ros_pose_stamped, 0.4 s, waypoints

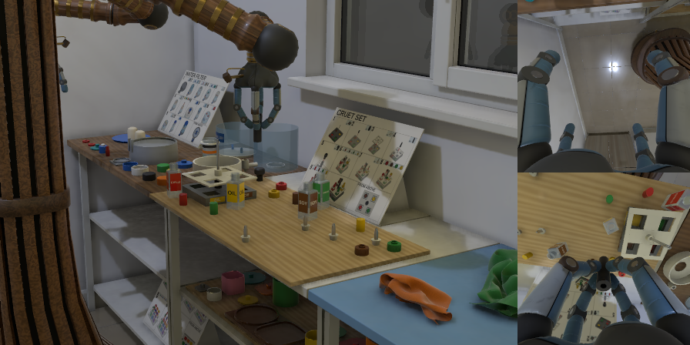R 556 -115 265, 1 0 -100, 58 81 0, 18, tips 0 -20 178, 19 0 178, 0 18 178, -18 0 178. L 111 655 310, 0 0 -100, 66 -75 -1, 195, tips 0 110 179, 110 0 179, 0 -110 179, -110 0 179. Base. Camera -548 -2062 698, 48 84 -25, 87 -49 0
right_pose: {position: {x: 0.5561, y: -0.1150, z: 0.2653}, orientation: {x: 0.306, y: 0.952, z: -0.001, w: 0.003}}
right_gripper: {position: 0.0181}
right_thumb: {thumb_x: 0.0000, thumb_y: -0.0196, thumb_z: 0.1778}
right_index: {index_x: 0.0191, index_y: -0.0003, index_z: 0.1779}
right_middle: {middle_x: 0.0002, middle_y: 0.0182, middle_z: 0.1778}
right_ring: {ring_x: -0.0185, ring_y: -0.0004, ring_z: 0.1782}
left_pose: {position: {x: 0.1109, y: 0.6547, z: 0.3097}, orientation: {x: -0.936, y: -0.352, z: 0.000, w: 0.003}}
left_gripper: {position: 0.1954}
left_thumb: {thumb_x: 0.0000, thumb_y: 0.1097, thumb_z: 0.1789}
left_index: {index_x: 0.1097, index_y: 0.0000, index_z: 0.1789}
left_middle: {middle_x: 0.0000, middle_y: -0.1098, middle_z: 0.1788}
left_ring: {ring_x: -0.1098, ring_y: 0.0000, ring_z: 0.1788}
base: {forward: 0.0000, left: 0.0000, turn_left: 0.000}

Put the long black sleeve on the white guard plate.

right_pose: {position: {x: 0.5044, y: 0.0337, z: 0.2930}, orientation: {x: 0.305, y: 0.952, z: 0.001, w: 0.001}}
right_gripper: {position: 0.0031}
right_thumb: {thumb_x: 0.0000, thumb_y: -0.0118, thumb_z: 0.1740}
right_index: {index_x: 0.0066, index_y: 0.0001, index_z: 0.1713}
right_middle: {middle_x: -0.0002, middle_y: 0.0055, middle_z: 0.1711}
right_ring: {ring_x: -0.0046, ring_y: -0.0012, ring_z: 0.1710}
left_pose: {position: {x: 0.1109, y: 0.6554, z: 0.3091}, orientation: {x: -0.936, y: -0.352, z: 0.000, w: 0.002}}
base: {forward: 0.0000, left: -0.0002, turn_left: 0.000}
